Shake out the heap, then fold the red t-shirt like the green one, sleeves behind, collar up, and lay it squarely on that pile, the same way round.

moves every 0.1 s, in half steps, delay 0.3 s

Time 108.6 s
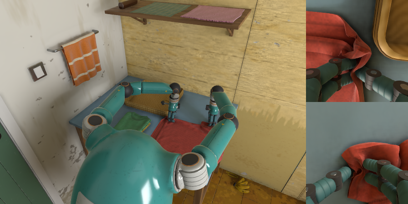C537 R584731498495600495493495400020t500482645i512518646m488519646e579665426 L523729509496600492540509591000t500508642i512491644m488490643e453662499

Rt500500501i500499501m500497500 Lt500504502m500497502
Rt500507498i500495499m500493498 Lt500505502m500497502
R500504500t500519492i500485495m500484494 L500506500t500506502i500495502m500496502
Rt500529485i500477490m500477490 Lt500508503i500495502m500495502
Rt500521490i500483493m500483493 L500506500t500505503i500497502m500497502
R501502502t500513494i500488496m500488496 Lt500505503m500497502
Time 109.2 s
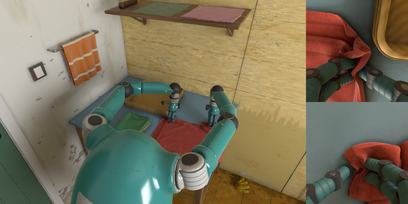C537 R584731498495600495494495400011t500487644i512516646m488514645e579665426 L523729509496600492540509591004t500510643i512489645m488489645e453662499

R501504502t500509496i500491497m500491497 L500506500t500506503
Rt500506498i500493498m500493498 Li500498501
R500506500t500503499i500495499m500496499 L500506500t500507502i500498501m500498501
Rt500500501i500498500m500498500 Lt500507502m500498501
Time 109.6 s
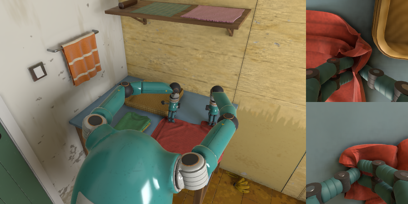C537 R584731498495600495494495400000t500496640i512509643m488507644e579665427 L523728509496600493540509591008t500512644i512487646m488487646e453661499

Rt500498502i500500501m500500501 L499506503t500507502i500498501
Rt500497502i500501501m500501501 L499506503t500507502m500498501
Lt500503501i500501500m500500501
R500504500t500499501 Lt500496499i500505499m500504499
Rt500501500i500500501m500500501 Lt500489496i500510496m500510496
Rt500508497i500495499m500495498 Lt500479490i500517492m500517492
R500506500t500515492i500489496m500489495 L500504500t500471483i500523488m500523488
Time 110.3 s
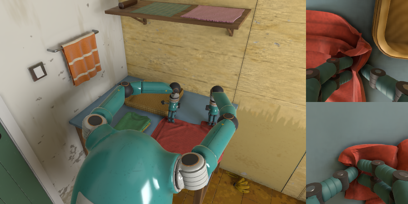C537 R584731498495600495493495400000t500492643i512508644m488507645e579665426 L523728509496600492540509591011t500515645i512486647m488486647e453661499

Lt500478486i500518491m500519491
Rt500512494i500491497m500491496 Lt500481489i500516493m500516493
R501504502t500509496i500493498m500493497 L501504502t500483490i500514493m500515493
Rt500508496 Lt500485492i500513495m500514494
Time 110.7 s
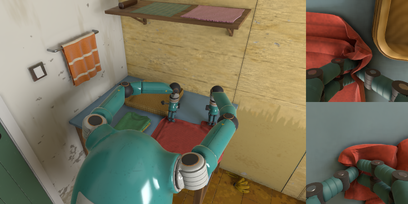C537 R584731498495600495493495400000t500494643i512507644m488506645e579665426 L523729509496600492540509591000t500505642i512494644m488493644e453662499

Rt500507497i500494498m500494498 Lt500486493i500511495m500512495
R500506500t500506498i500495499m500495499 L500506500t500488494i500510496m500511496
Rt500505498i500496499m500496499 Lt500489494i500509496m500510496
Rt500508496i500494498m500494497 Lt500486493i500511495m500512495
Rt500518490i500486494m500486493 Lt500477485i500519490m500520490
Rt500526482i500479489m500478488 Lt500476484i500520489m500521489
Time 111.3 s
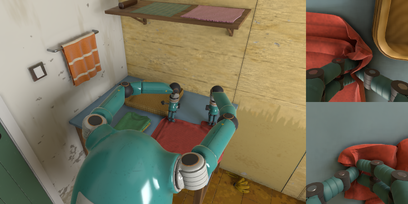C537 R584731498495600495493495400000t500495643i512506644m488505645e579665427 L523729509496600492540509591000t500505642i512494644m488493644e453662499

Rt500526482i500478489 L501504502t500475484
R500504500t500526482
Li500520489
R501504502
Ri500479489
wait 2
R500502500 L500504500
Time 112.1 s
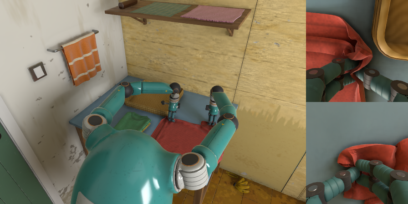C537 R584731498495600495493495400000t500495643i512506644m488505645e579665427 L523729509496600492540509591000t500505642i512494644m488493644e453662499

R499496498502502499500 L500500500502500499500
R498486496504506498500 L499496498503500497500
R499472492505510498500 L498490496507500495500
R494462487507512497500 L498482495509500496500
R493458484507512495500 L495480493509500496500m500522489
